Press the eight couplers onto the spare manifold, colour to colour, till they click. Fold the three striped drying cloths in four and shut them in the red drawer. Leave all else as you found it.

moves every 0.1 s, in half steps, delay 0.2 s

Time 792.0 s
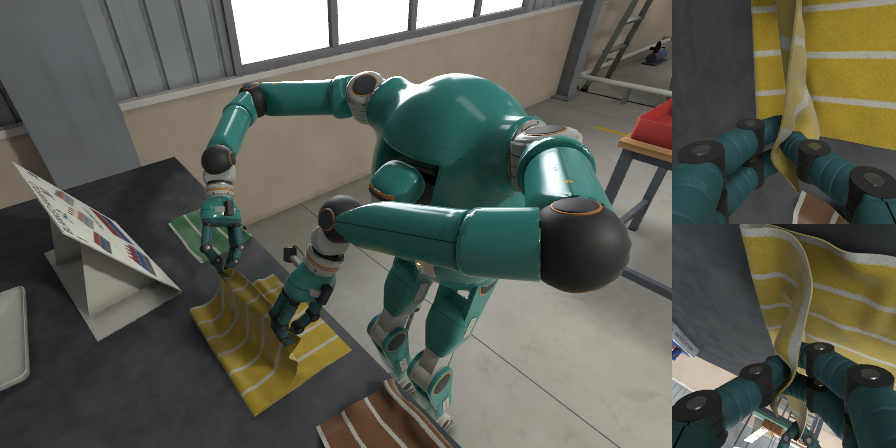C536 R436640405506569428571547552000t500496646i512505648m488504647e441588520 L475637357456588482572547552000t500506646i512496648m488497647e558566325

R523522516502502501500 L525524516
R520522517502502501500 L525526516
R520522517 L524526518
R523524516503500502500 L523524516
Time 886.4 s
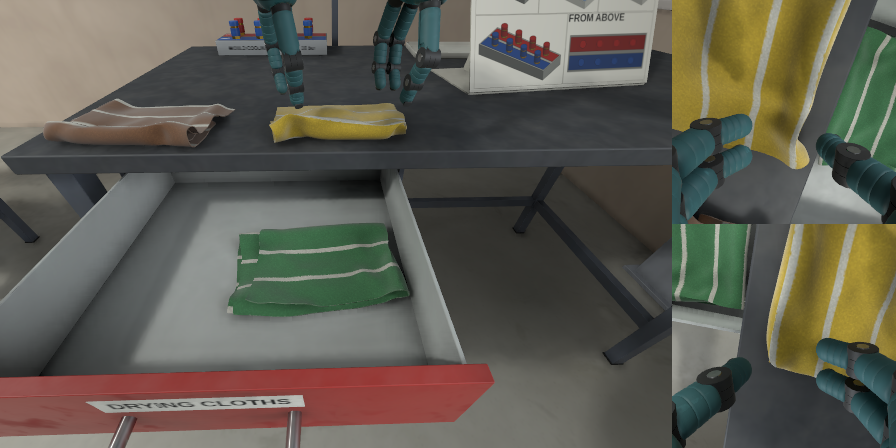C542 R521530351491600501472497596042t500470645i512529646m488529647e569470289 L484529351507600506528504404042t500530646i512471647m488471647e434470289

hold
hold
R498510498 L498508500
R496520498500502500500 L498518500
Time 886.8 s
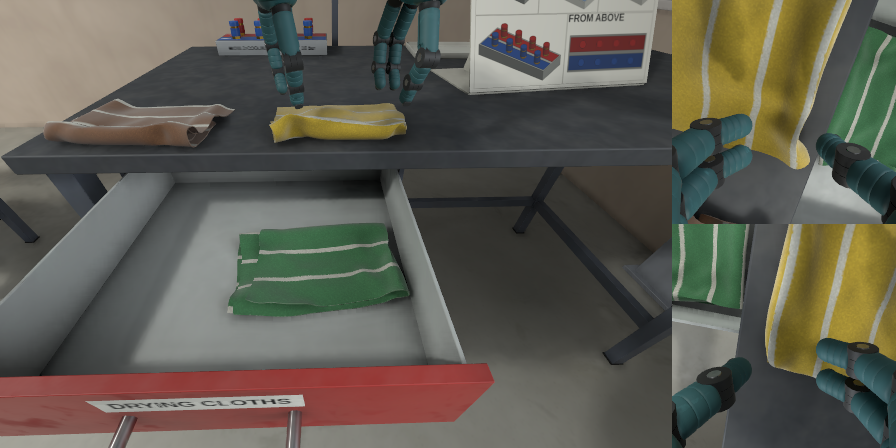C542 R521530351491600501472497596042t500470645i512529646m488529647e569470289 L484529351507600506528504404042t500530646i512471647m488471647e434470289

R494532498 L496530500500502500500
R492538500500502502500 L496536500
R494542498 L496540500
R496540498 L498540500
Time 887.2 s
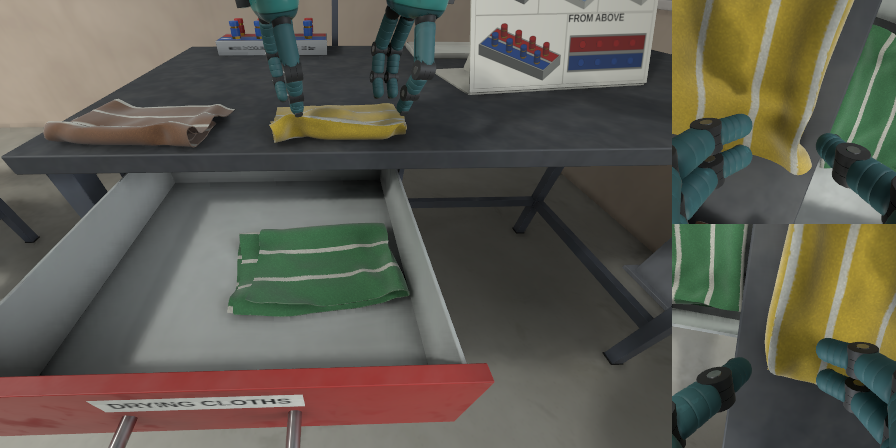C542 R521535351491600501473497596042t500470645i512529646m488529647e568473289 L484534351507600506527504404042t500530646i512471647m488471647e434473288

R498532500 L500532500
R500526500 L502524500
R500514500 L500514500
hold
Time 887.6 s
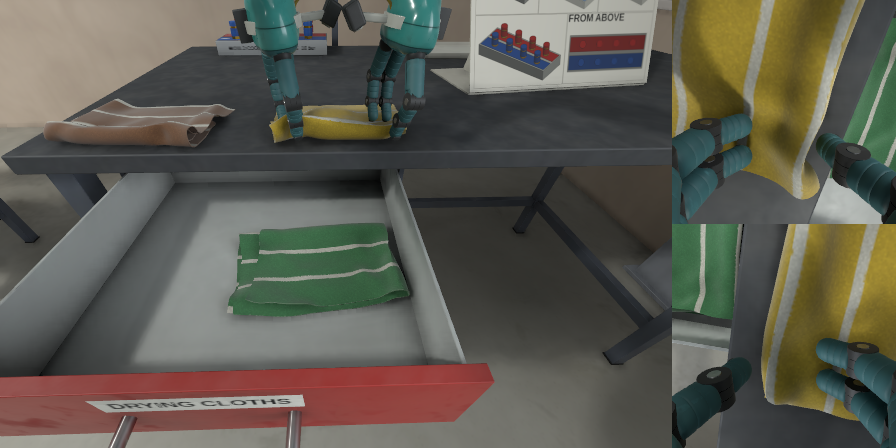C542 R520543351490600501474497596042t500470645i512529646m488529647e567477288 L483541351507600506527504404042t500530646i512471647m488471647e435476288

hold
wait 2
Rm500499500
R500502500
hold
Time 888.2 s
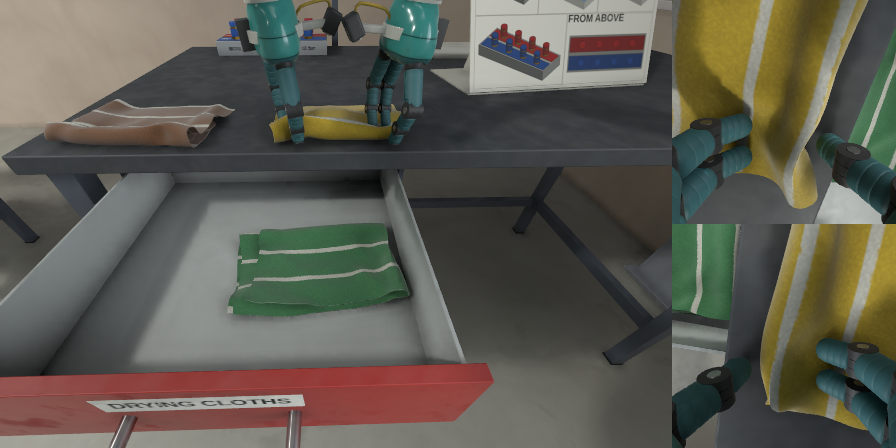C542 R520544351490600501474496596042t500470645i512529646m488529647e567478288 L483542351507600506527504404042t500530646i512471647m488471646e435476288

hold
R500504500
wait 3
Rt500505500i500495500m500495500 Lt500495500i500505500m500505500
hold
Rt500505500 Lt500494500i500506500
Rt500505500i500495500m500495500 Lt500495500i500506500m500504500
Rt500505500i500495500 Lt500495500i500506500m500504501
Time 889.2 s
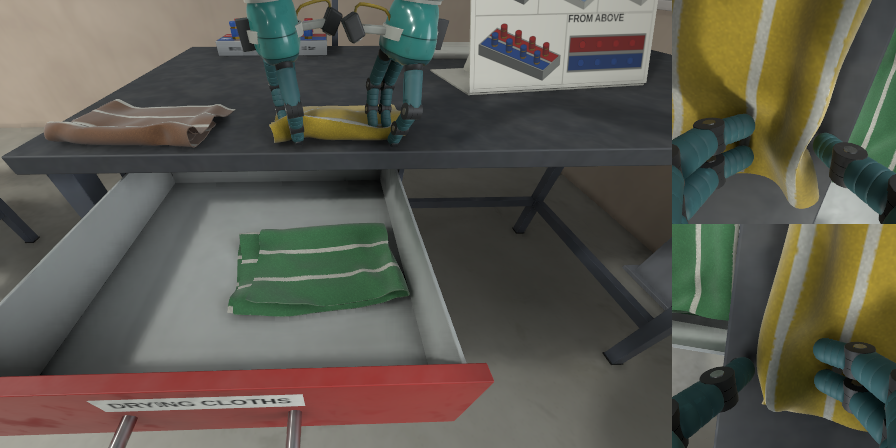C542 R520544351490600502474496596035t500474645i512525646m488526646e567478288 L483542351507600507527504404034t500526646i512475647m488474646e435476288

Rt500505500m500495500 L500504498t500495500i500506500m500504501
Rt500505500i500495500m500496500 Lt500495500i500506500m500504501
Rt500505500i500495500m500496500 Lt500495500i500506500m500505500
R500504500t500505500m500496500 Lt500495500i500506500m500505500
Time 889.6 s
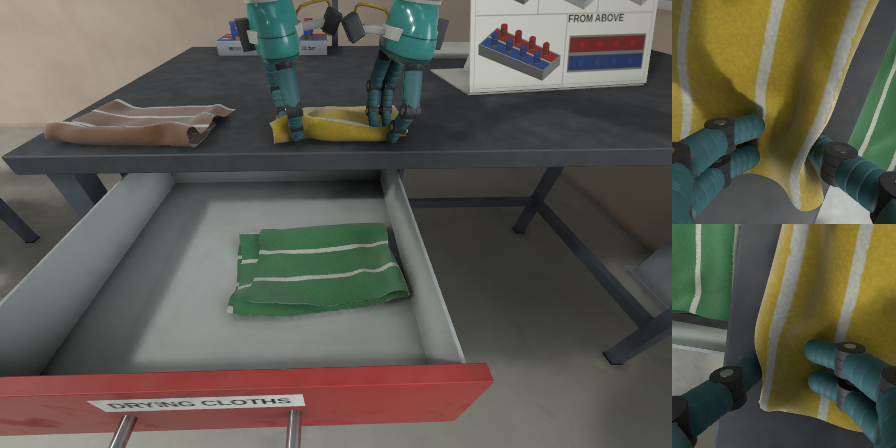C542 R520544351490600502474496596025t500479645i512520646m488523646e567478288 L483542351507600507527504404024t500520646i512481647m488477647e435476288

Rt500505500i500495500 Lt500495500i500506500m500505500
Rt500505500i500495500m500496501 Lt500495500i500506500m500505500
Rt500505500i500495500 Lt500494499i500506499m500505500
Rt500505500i500495500m500496500 Lt500494499i500506499m500505500
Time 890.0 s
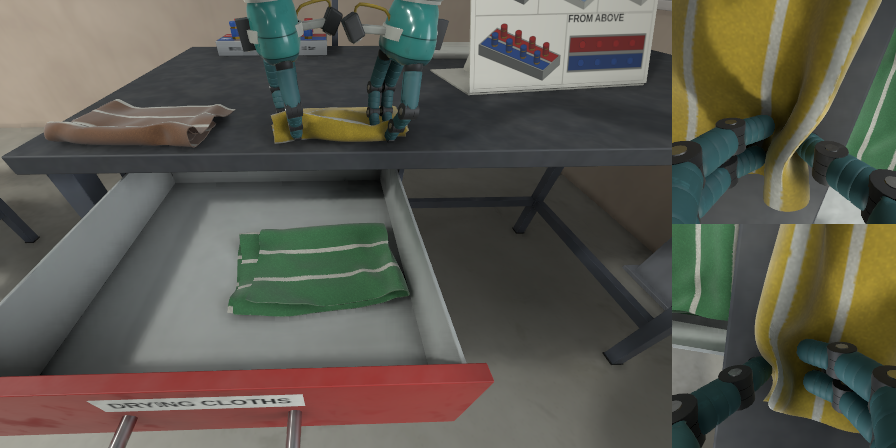C542 R520544351490600501474496596016t500485646i512515646m488520646e566478288 L483542351507600507527504404013t500515646i512487647m488482646e435476288

Rt500506500i500495500m500495500 Li500506499m500505500
Rt500506500i500495500m500495500 Lt500495500i500506500m500505500
Rt500506500i500495500m500495500 Lt500499499
Rt500507499i500494500m500495500 Lt500499499i500507499m500505500
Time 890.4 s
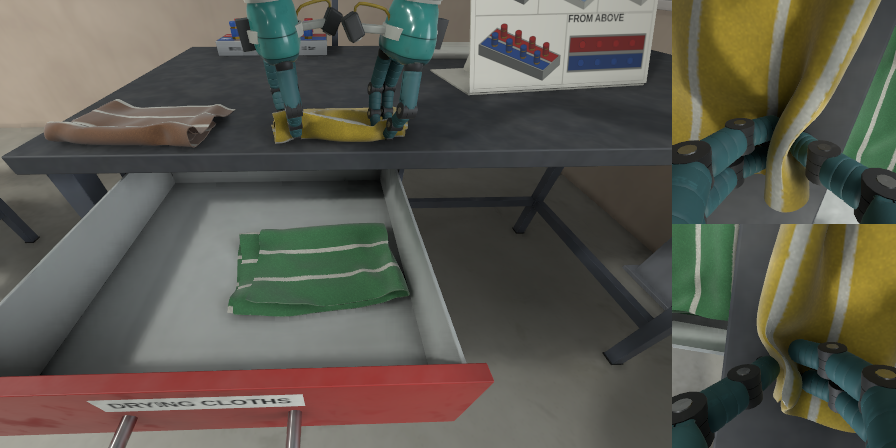C542 R520544351490600502474496596007t500490646i512510647m488517647e566478288 L484542351507600506527504404006t500512646i512492647m488486646e435476288

Rt500502499i500493499m500494500 Li500508499m500505500
Ri500492499m500499500 Lm500505500
Rt500506498i500495498m500497499 Lt500498499m500505500
Rt500511496i500494497m500495498 Lm500506500
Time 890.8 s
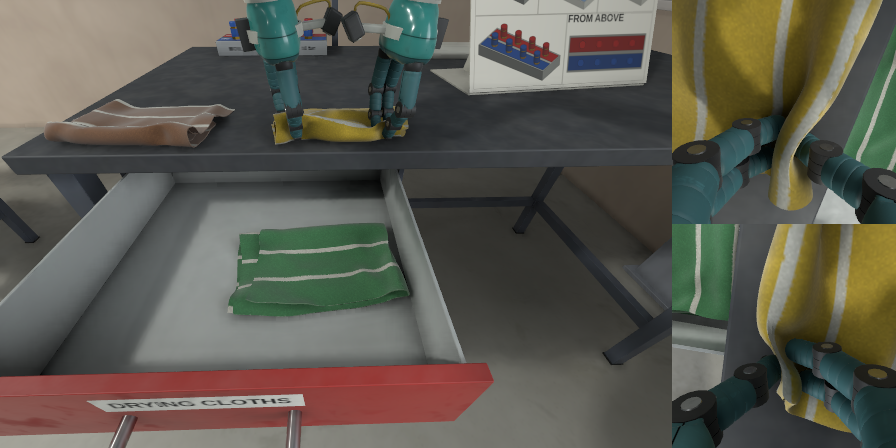C542 R520544351490600502474496596004t500491647i512508648m488515647e566477288 L483542351507600506527504404004t500514646i512495648m488489647e435476288

Rt500512495i500493496m500494498 Li500504498m500506500
Lt500496499i500505498m500502499
Lt500492497i500507497m500504498
Rt500511495i500491496m500493498 Lt500488495i500510495m500506496
Rt500519490i500484493m500487495 Lt500480491i500516492m500513494
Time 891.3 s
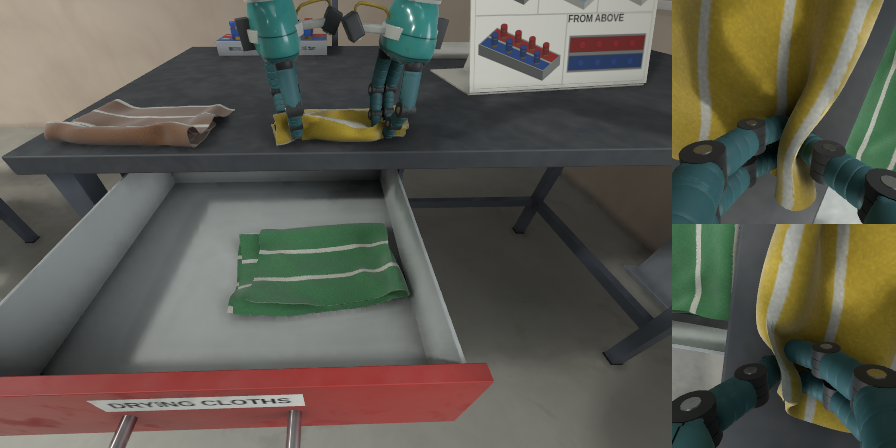C542 R520544351490600501474496596002t500492646i512509648m488515647e566478288 L484542351507600506527504404003t500515647i512497648m488492647e435476288

Rt500528483i500477488m500479491 Lt500472485i500523487m500520490
Rt500531480i500474486m500477489 Lt500470482i500524485m500520489
hold
Rm500479490
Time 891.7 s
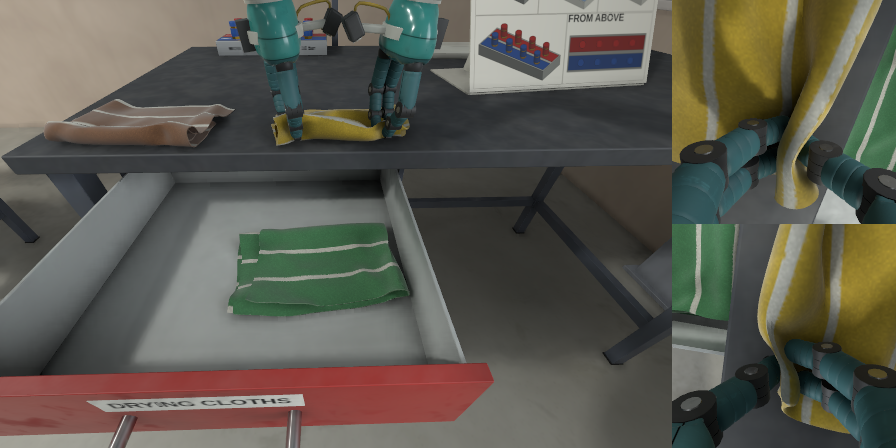C542 R520544351490600501474496596000t500493646i512508647m488513646e566478288 L484542351508600506527504404000t500512645i512498647m488496645e435477288

Lt500471483i500524486m500518490
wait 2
R500498500 L498496502
R500488502 L498486502
R502474504 L500474504
R502462506500498498500 L500464504498498500500
R502456506 L500460504
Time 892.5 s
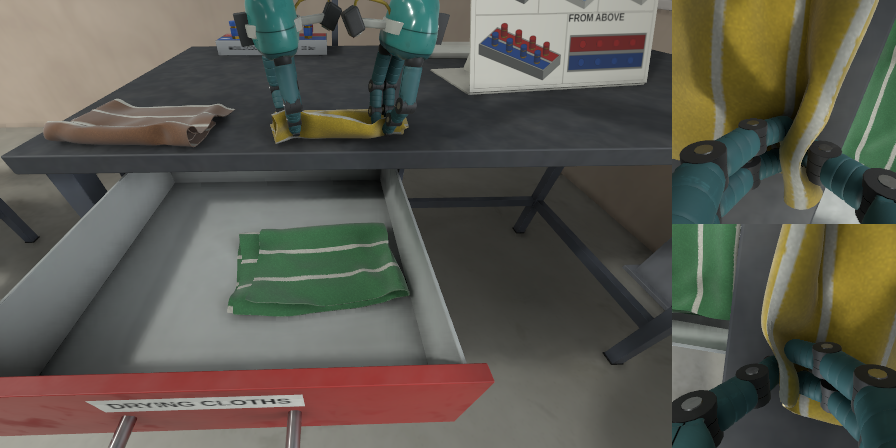C542 R520541351490600501474496596000t500493646i512508647m488513646e567476288 L483539351507600506527504404000t500512645i512498647m488497644e434475288

R500458504 L500458504
R502458504 L500460504
R500458502 L500458504
R500456502 L500458504
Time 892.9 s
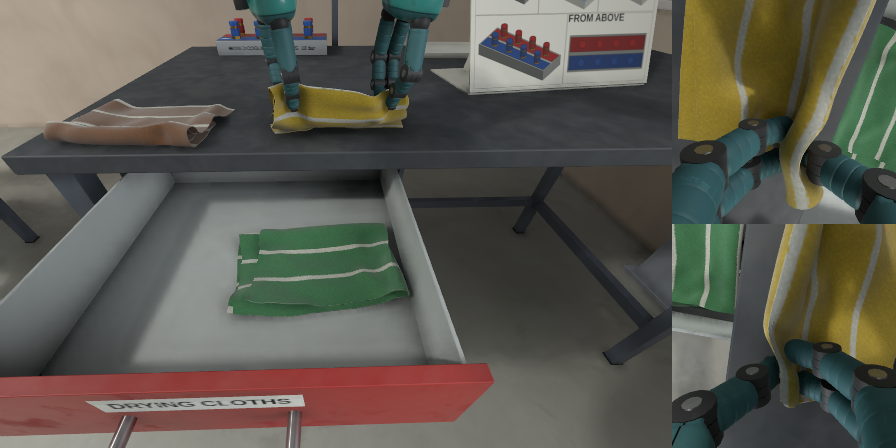C542 R520531352491600501473496596000t500494646i512508647m488513646e566471289 L483530352507600505528503404000t500512645i512498647m488497644e435470289

R500458502 L500456504
R502458502 L500458500
R502458498 L500458498
R502460492 L500458494
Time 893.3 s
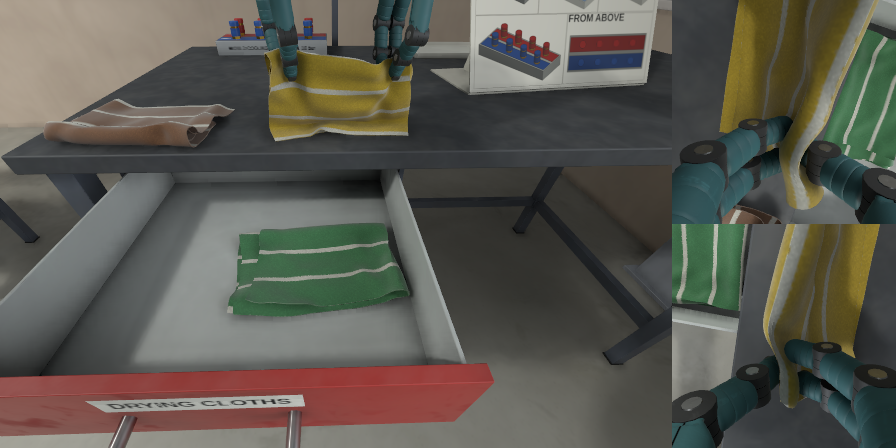C542 R520522353491600501473496596000t500494646i512508647m488513646e566466289 L483521353507600505528503404000t500512645i512498647m488497644e435465289

R500460488 L500460488
R502460486 L500460484
R502460486e514474498 L500460484
R502460482 L502460484
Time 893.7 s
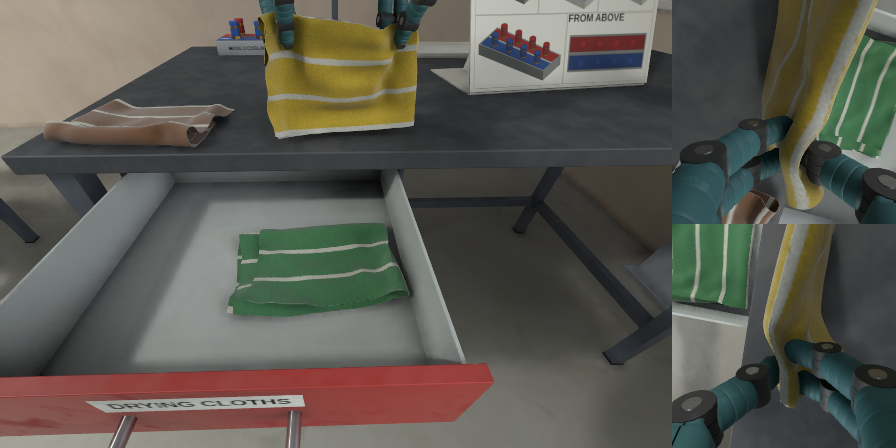C542 R520513350491600501473496596000t500494646i512508647m488513646e569462289 L483511351508600505528503404000t500512645i512498647m488497644e433460289

R502462482 L502462482
R504472476 L502470476
R506478472 L504480472
R508486466 L506486466
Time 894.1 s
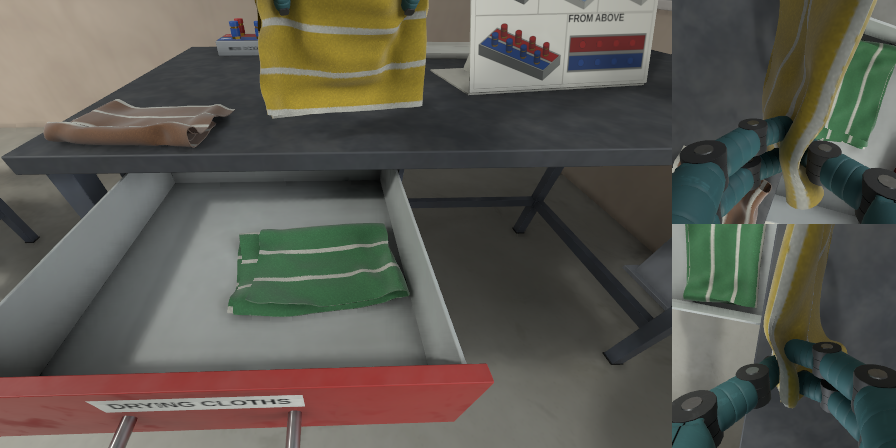C542 R520505346491600501473496596000t500494646i512508647m488513646e573458289 L484504346508600505528503404000t500512645i512498647m488497644e430456288

R510494460 L508492460
R512498456 L510498456
R512498458 L510498456
R512498458 L508498456
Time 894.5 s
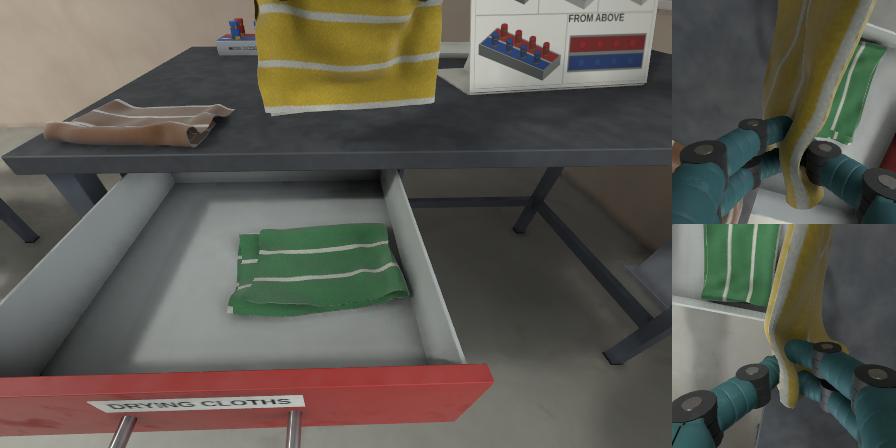C542 R522503338491600501473496596000t500494646i512508647m488513646e581458287 L486502338508600506528503404000t500512645i512498647m488497644e425456287

R512500458 L508498458
R512502458 L510502458
R514504458496500498500e530496488 L512504460496500502500
R516508460494500498500 L514506460494502502500
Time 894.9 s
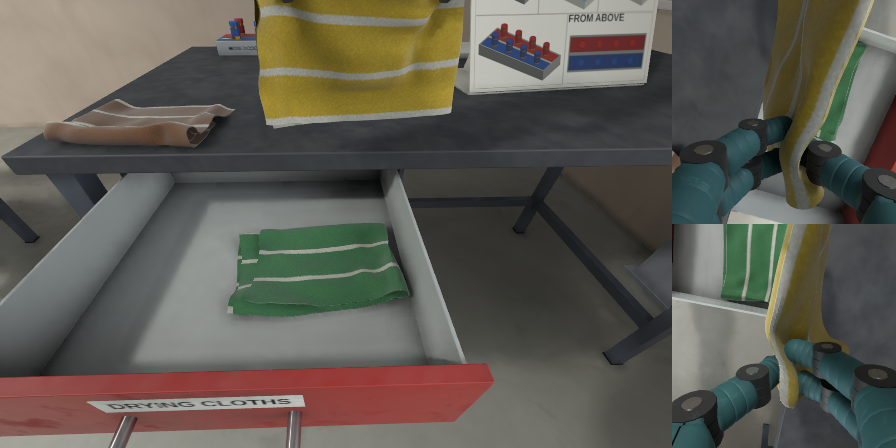C542 R525502329491600501473496596000t500494646i512508647m488513646e589459284 L488501329508600506528503404000t500512645i512498647m488497644e421456286

R516508462494500500500 L514508460494502500500
R516510462494500500500 L514510460494500500500
R516512460494500500500 L514512460494500500500
R518512462494500500500 L514512460494500500500
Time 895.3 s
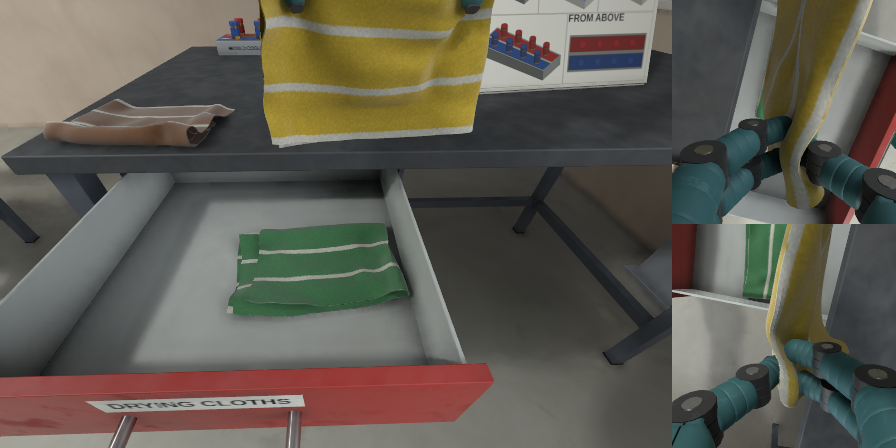C542 R528504320491600498473500596000t500494646i512508647m488513646e595459282 L491503320507600502528500404000t500512645i512498647m488497644e421457286

R518512462494498500500 L514512460494500500500
R516512462494500500500 L516510462494500500500
R516512462494500498500 L514510462494500500500
R514508468494500498500 L512508466494500500500
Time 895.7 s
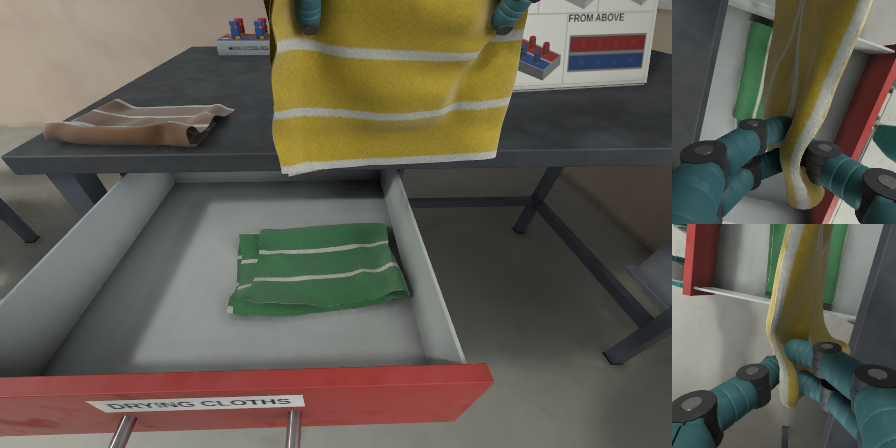C542 R531507311491599494473504596000t500494646i512508647m488513646e601461279 L495506311507600498528496404000t500512645i512498647m488497644e421458287

R510506476 L508508476
R506504486 L504504488
R504502496498500500500 L500502496498500500500
L500500500
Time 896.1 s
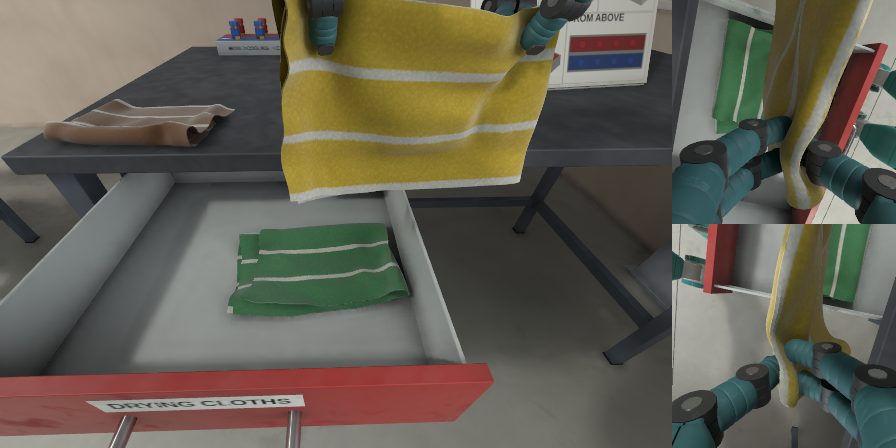C542 R533508306491599491473506596000t500493646i512508647m488513646e604462277 L497507306507600496528494404000t500512645i512498647m488497644e422459287

hold
hold
hold
hold
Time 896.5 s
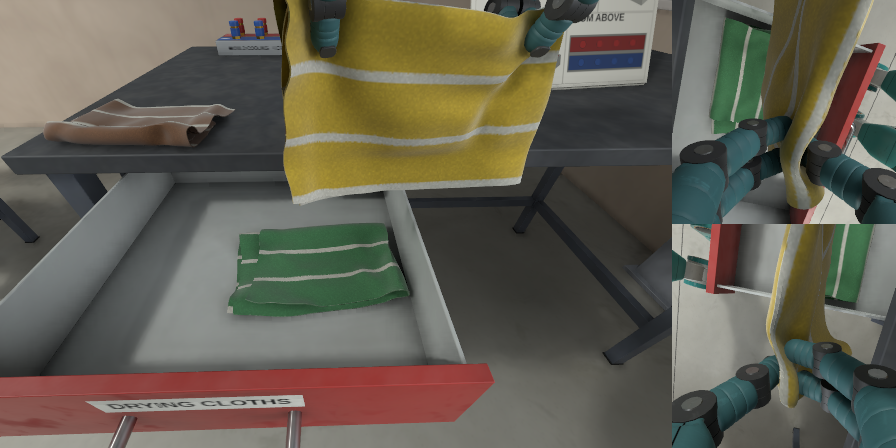C542 R534508306491599491473507596000t500493646i512508647m488513646e604462277 L497507306507600495528493404000t500512645i512498647m488497644e422460287

hold
hold
hold
hold
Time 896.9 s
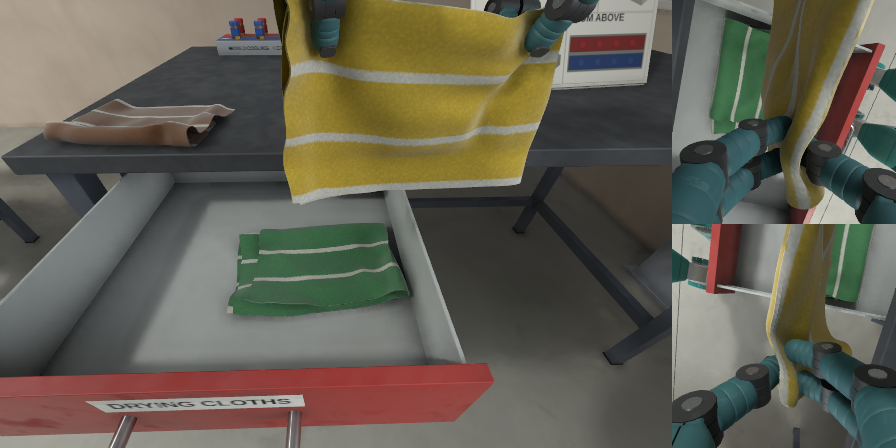C542 R534508306491599491473507596000t500493646i512508647m488513646e604462277 L497507306507600495528493404000t500512645i512498647m488497644e422460287

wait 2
B500503500
B500507501
B500512501
B500517501
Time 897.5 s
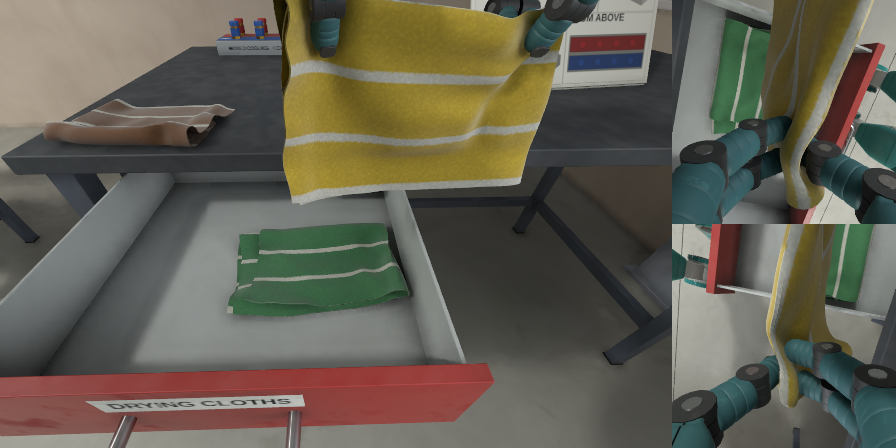C542 R533508306491599491473507596000t500493646i512508647m488513646e603462277 L497507306507600495528493404000t500512645i512498647m488497644e421460287

B500522501
B500525502
B500528503
B501531503
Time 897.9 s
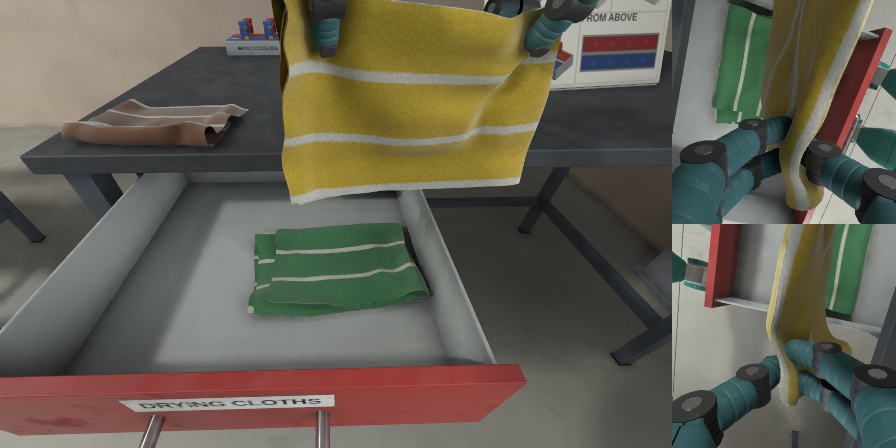C542 R530508307491599491474507596000t500494646i512508647m488513646e599462278 L494507308507600495528493404000t500512645i512498647m488497644e417460289

B501534502
B500536502
B500537503
R500500500 B500537503
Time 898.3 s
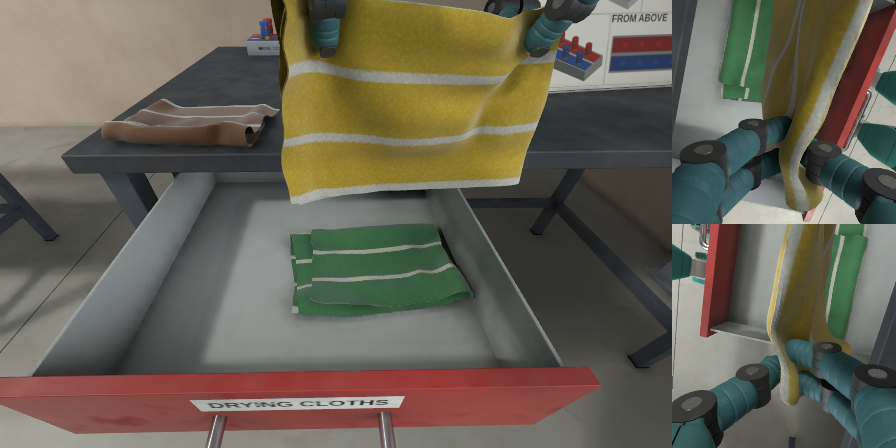C542 R534511309491599490473507596000t500494646i512508647m488513646e602465281 L497510309507600495529493404000t500512645i512498647m488497644e420463290

B500537503
B500536503
B500535503
B500532502
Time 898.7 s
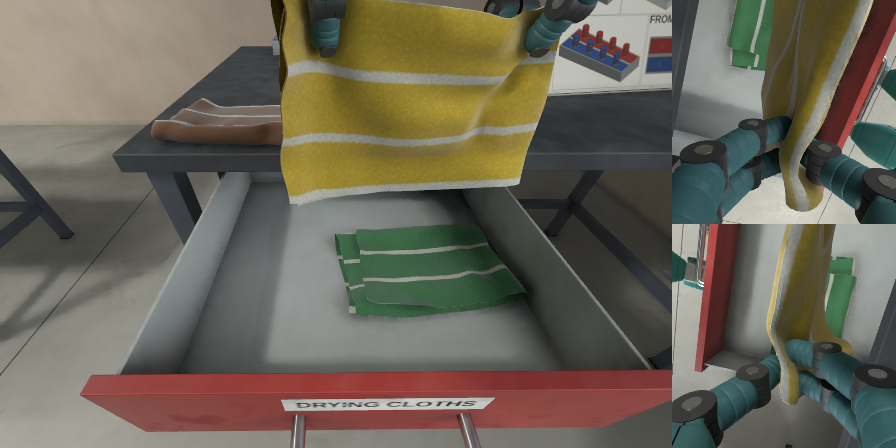C542 R528511310491599490473507596000t500494646i512508647m488513646e596465281 L491510310507600495528493404000t500512645i512498647m488497644e414462291

B501530502
B501527502
B500523502
B500519502
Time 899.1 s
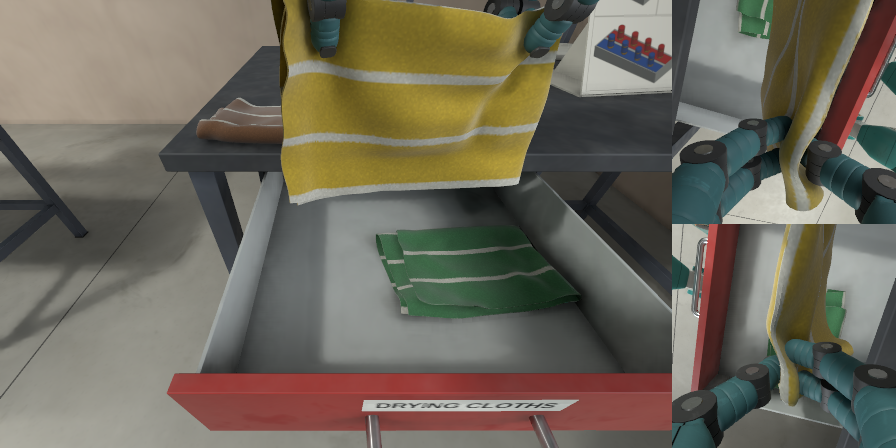C542 R527512306491599491473507596000t500494646i512508647m488513646e596466277 L491511306507600495528493404000t500512645i512498647m488497644e414464287

B500514501
B500509501
B500505500
hold
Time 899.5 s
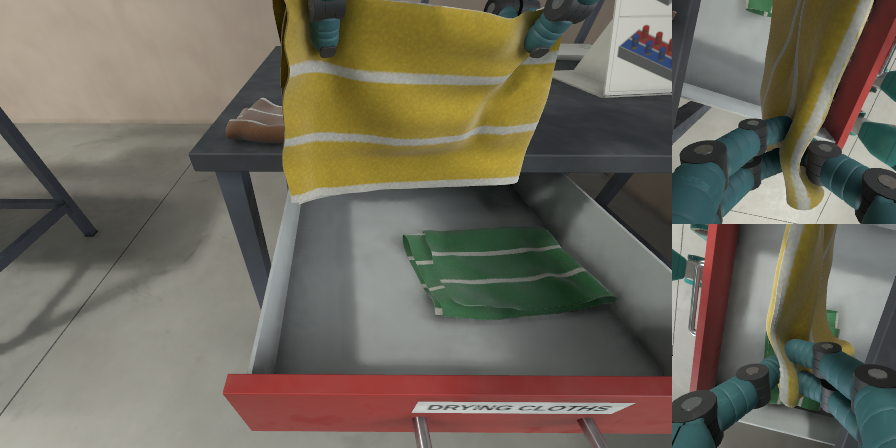C542 R532505307491599490472507596000t500494646i512508647m488513646e603459279 L496504306508600495529493405000t500512645i512498647m488497644e421457287

hold
R500500500 L500500500
R500500500 L500500500
hold
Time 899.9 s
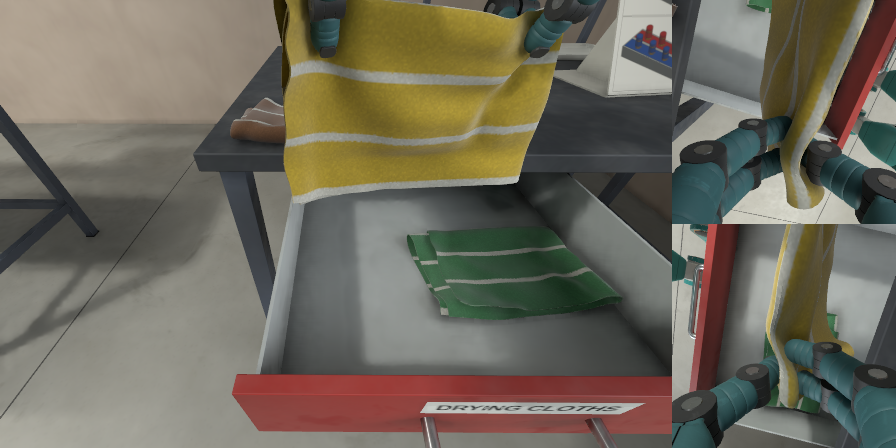C542 R530508307491599490472507596000t500494646i512508647m488513646e601462279 L494507307507600495529493405000t500512645i512498647m488497644e419459287

hold
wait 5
R502508494498500500500 L502506492498500500500
R504516486496500500500 L504516484496500500500
R508524476492500500500 L506526476492500500500
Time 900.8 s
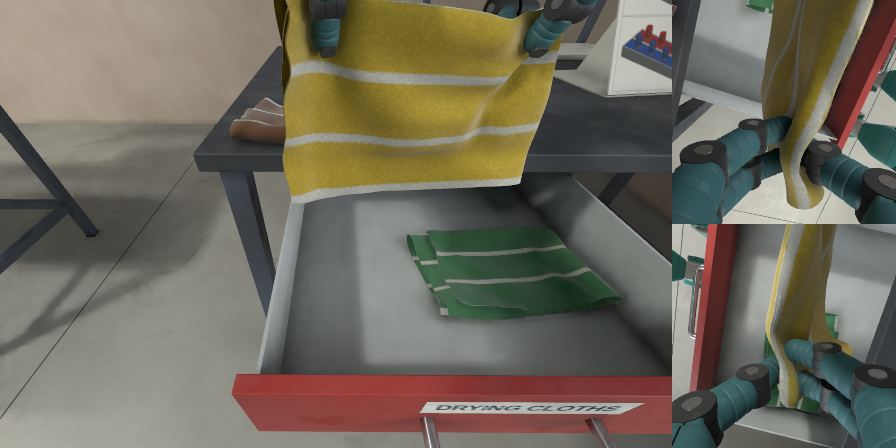C542 R530508307491599490472507596000t500494646i512508647m488513646e601462279 L494507307507600495529493405000t500512645i512498647m488497644e419459287

R509530470490500502500 L509530470490500502500
R509534468490500502500 L509532466490500502500
R509534468490498500500 L509534466490500500500
R507534468490498500500 L507534468490500500500
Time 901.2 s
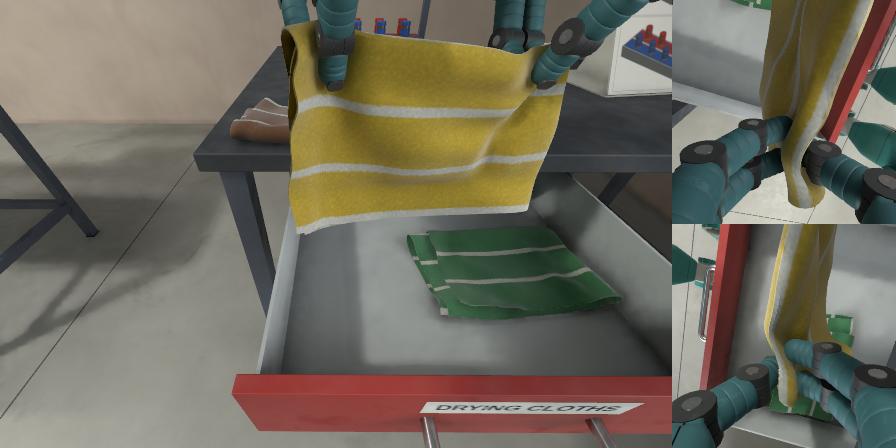C542 R532514301490598484472512595000t500494646i512508647m488513646e604466277 L496512301507599489529487405000t500512645i512498647m488497644e420464288

R507534468490500502500 L507536468490500500500
R507538470 L507538470
R503538472496500500500 L503538472
R500540474 L501540472m500517491
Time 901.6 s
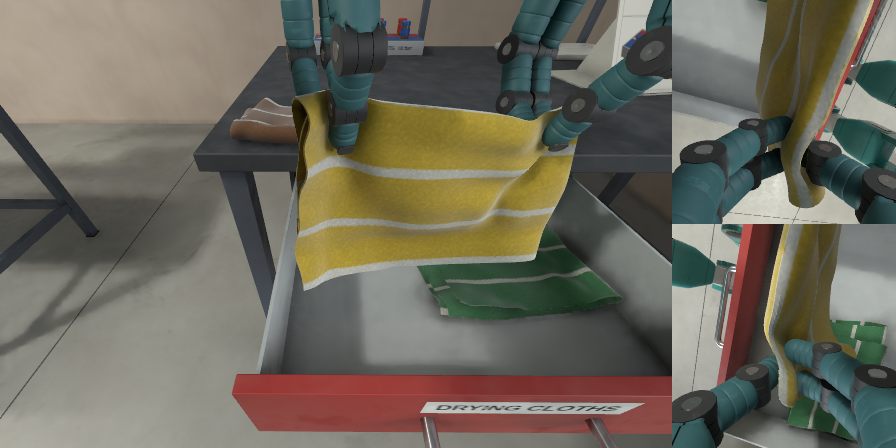C542 R533521294490597477472519594000t500494646i512508647m488513646e607470275 L498520294507598482529481406000t500512645i512498647m488497644e421469287

R500542474 L498540474
R500542476 L498542474
R500540476 L500540476
R498534480 L500532480
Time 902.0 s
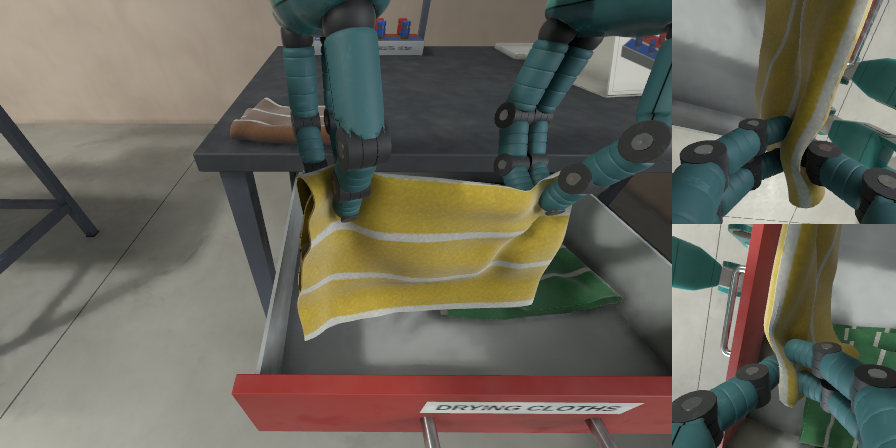C542 R533530288490597476472520594000t500494646i512508647m488513646e608475273 L498529288507598482529481406000t500512645i512498647m488497644e420474287

R500524486 L498524486
R500512492 L498512492
L500504498
L500500500
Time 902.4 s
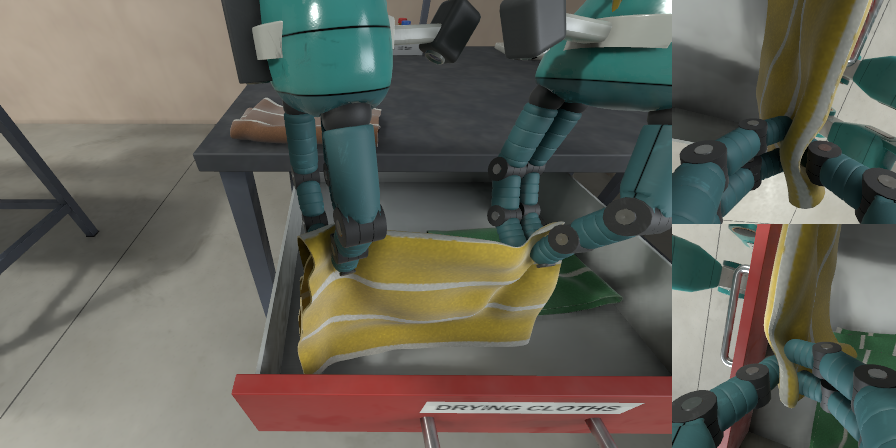C542 R533536285490597476472520594000t500494646i512508647m488513646e609478272 L498536284507598482529481406000t500512645i512498647m488497644e419478286

hold
hold
hold
hold
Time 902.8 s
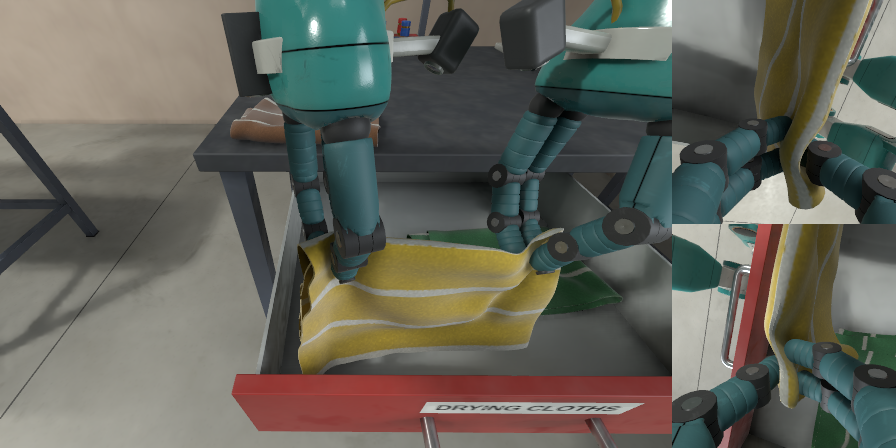C542 R533537284490597476472520594000t500494646i512508647m488513646e609478272 L498536284507598482529481406000t500512645i512498647m488497644e419478286

hold
hold
hold
R500496510504500500500 L498496510502500500500
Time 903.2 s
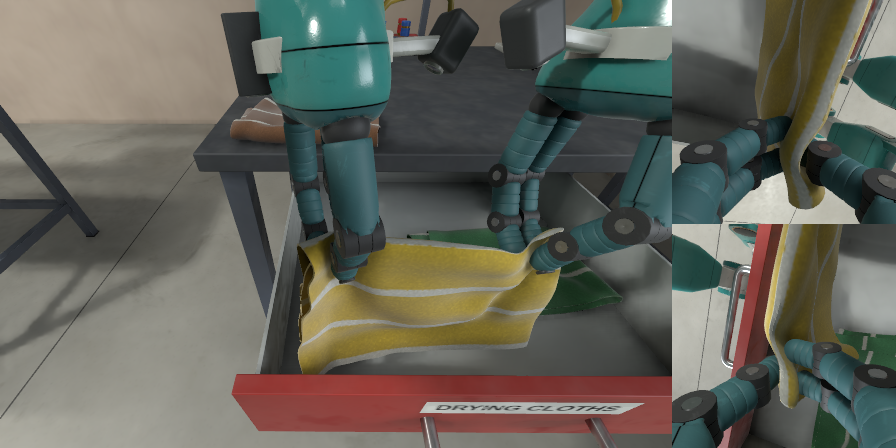C542 R533537284490597476472520594000t500494646i512508647m488513646e609478272 L498536284507598482529481406000t500512645i512498647m488497644e419478286

R502492520508500500500 L500492520506500500500
R501486530510500498500 L499488530510500500500
R501484538512500498500 L499488538512502500500
R501484542516500500500 L499488542514500500500
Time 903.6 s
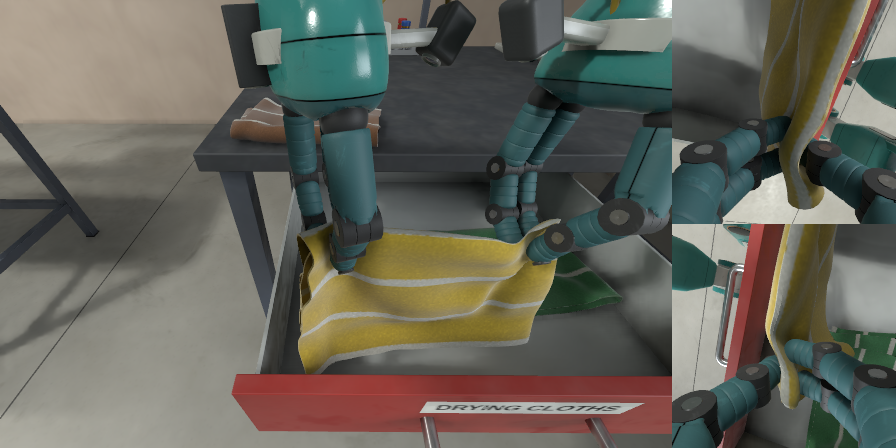C542 R533535287490597480472517594000t500494646i512508647m488513646e609477272 L498535287507599485529484406000t500512645i512498647m488497644e419476286

R501486544516500500500 L501490544514500500500
R501490544514500498500 L501494544514500500500
R501494544514500498500 L501498544514500500500
R501498546516500500500 L499498544516500500500
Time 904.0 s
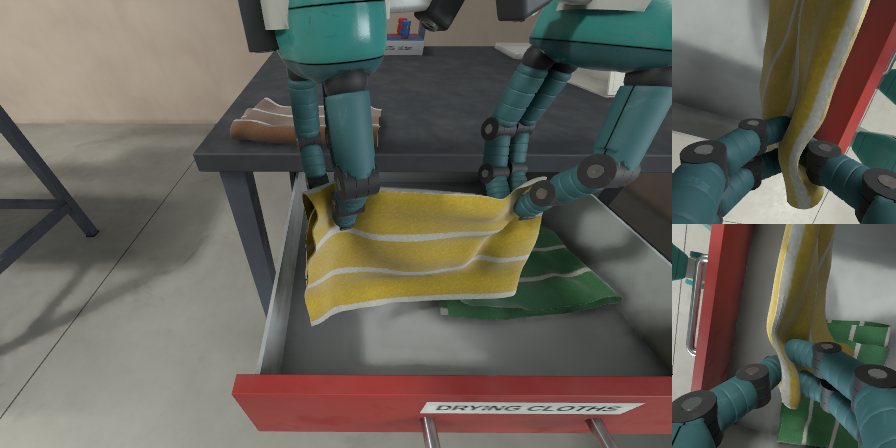C542 R533532297490599491472506596000t500494646i512508647m488513646e608474273 L498532296507600495529493404000t500512645i512498647m488497644e420473287

R501498546516500500500 L501498546516500500500
R501498544516500500500e496490506 L501500546516500498500
R501498544516500500500 L501502544516500498500
R501502546512500498500 L499506544512500500500
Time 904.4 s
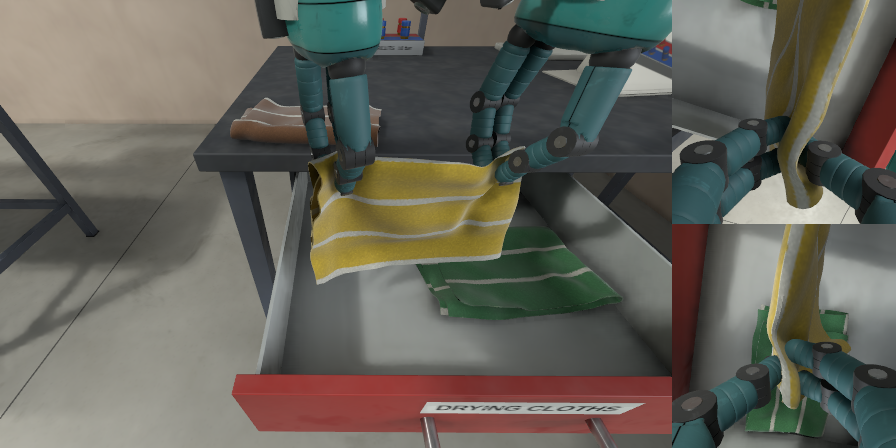C542 R534531307491600502472496596000t500494646i512508647m488513646e607473274 L498532307507600506529504404000t500512645i512498647m488497644e421472287

R499504546510500500500 L501506546510500500500
R501510544510500500500 L501510546510500500500
R503510542510500500500 L501512542510500500500
R501508534 L501510534
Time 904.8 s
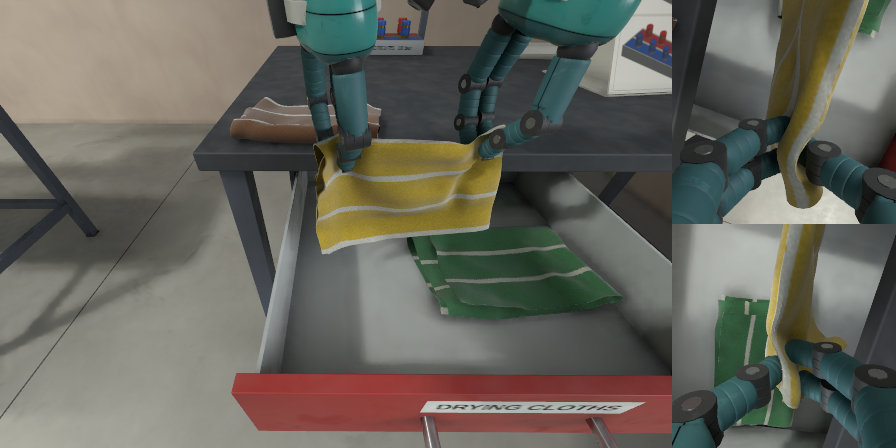C542 R534532317491599510472487595000t500494646i512508647m488513646e605473276 L498533317507599515529512405000t500511645i512498647m488497644e422472288

R500506526504500500500 L500508526504500498500
R500504514 L500504514
L500500504502500500500
hold
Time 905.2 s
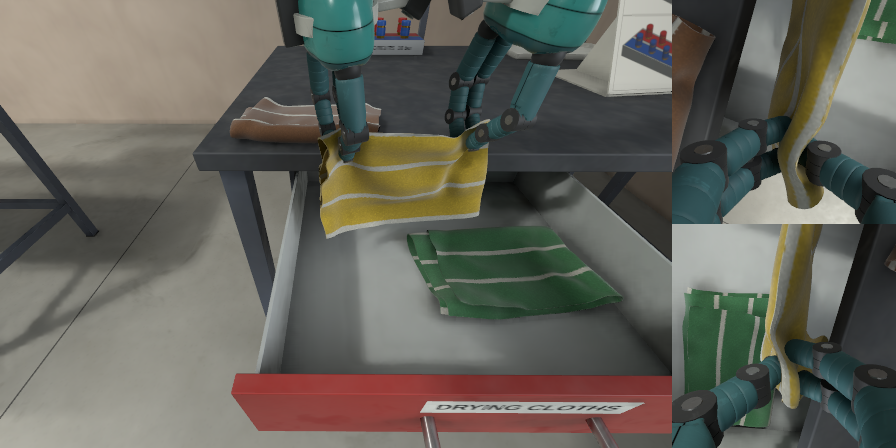C542 R534534324491599514471484594000t500494646i512508647m488513646e603474277 L498535324507598519529516406000t500511645i512498647m488497644e423472288

L500500498
hold
hold
hold
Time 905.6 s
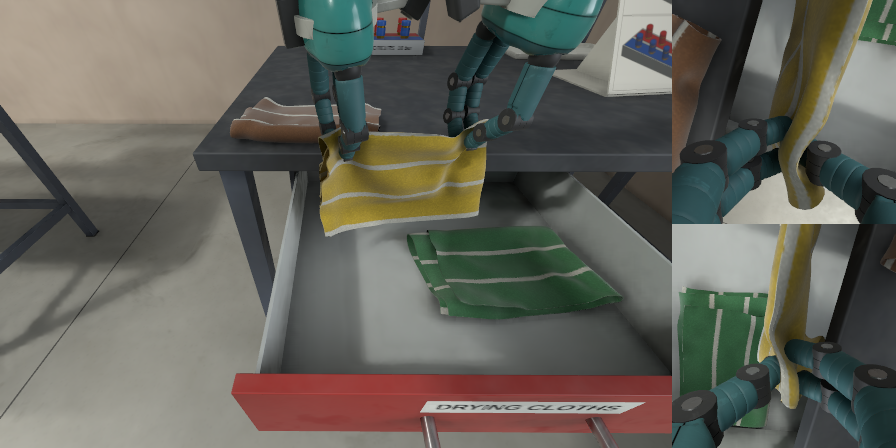C542 R534534324491598515472483594000t500494646i512508647m488513646e603474277 L498535324507598519529516406000t500511645i512498647m488497644e423472288

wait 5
R500506500 L500508500
R500512498 L500518500
R500522498498500500500 L500530498498500500500
R498526498496500500500 L500534498496500500500
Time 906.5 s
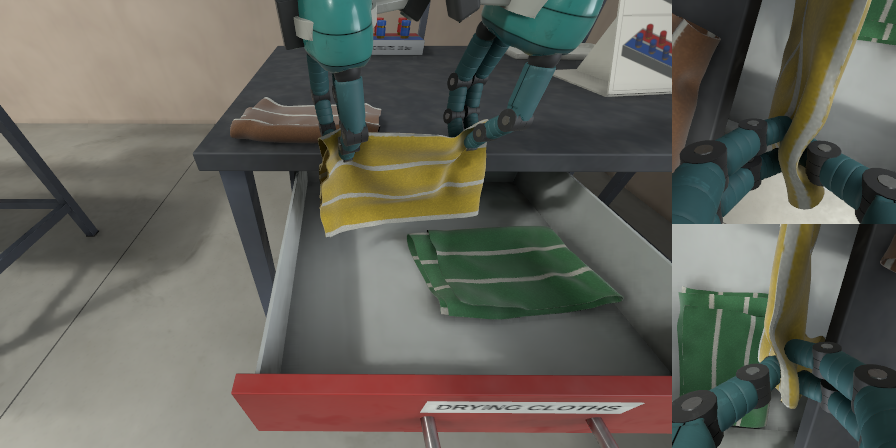C542 R534535324491599515472483594000t500494646i512508647m488513646e603475277 L498536324507598519529516406000t500511645i512498647m488497644e424473288

R498528494496500500500 L500534494496500500500
R500526490496500500500 L500532490496500500500
R500524482494500500500 L500528482494500500500
R498522474492500500500 L500524476492500500500
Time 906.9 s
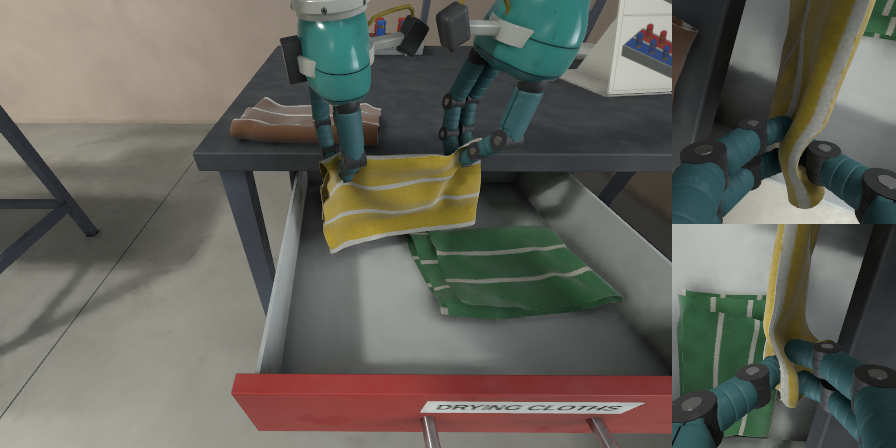C542 R534540323491599512472486595000t500494646i512508647m488513646e603478277 L498543323507598517529514405000t500511645i512498647m488497644e424477287

R499522470490500500500 L499520470490500500500
R501522468490500500500 L499518468490500500500
R501520468490500500500 L499518468490500500500
R501520470490500500500 L501518468490500500500
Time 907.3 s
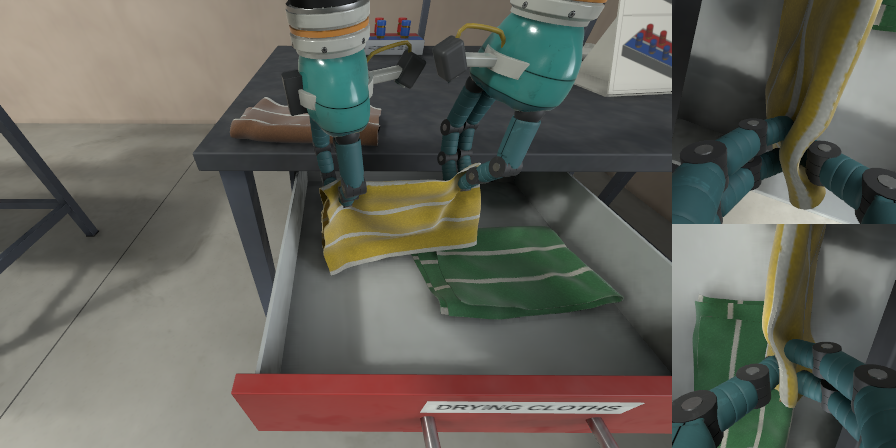C542 R534545317491599506472492596000t500494646i512508647m488513646e603481276 L498548317507599510529508405000t500511645i512498647m488497644e424480287

R499522470490500500500 L501520470490500500500
R499524470490500500500 L499522470490500500500
R499524472490500500500 L499522470490500500500
R501524472490500500500 L499520470490500500500
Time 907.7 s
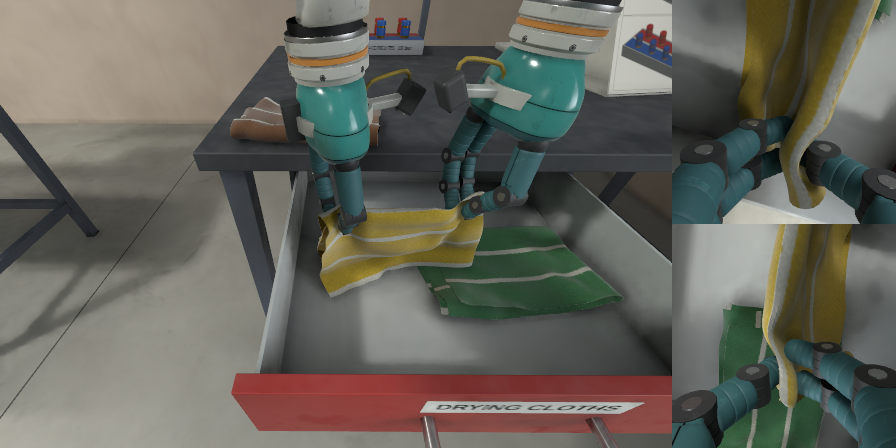C542 R534550310491600499472499596000t500494646i512508647m488513646e603483275 L498553310507600503529501404000t500511645i512498647m488497644e423483286

R501526470488500500500 L501522472488500502500
R499526470488500500500e498508496 L501522472488500502500
R499526472488500502500 L499522472488500500500
R498524474490500502500 L498522474490500500500
